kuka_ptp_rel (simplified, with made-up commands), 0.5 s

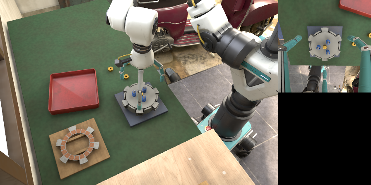R joints 9 135 17 117 -48 74 -15, 466 -251 120, 0 1 -100, -69 -72 0, 167, tips 0 -90 200, 78 45 200, -78 45 200. Torso joints 135. Camera 808 129 787, -39 -44 -81, -77 64 2

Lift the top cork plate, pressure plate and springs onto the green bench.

PTP_REL {A1 -2.75, A2 -0.55, A3 -1.51, A4 2.79, A5 -3.17, A6 -4.87, A7 1.85}
GRIP(167.0)
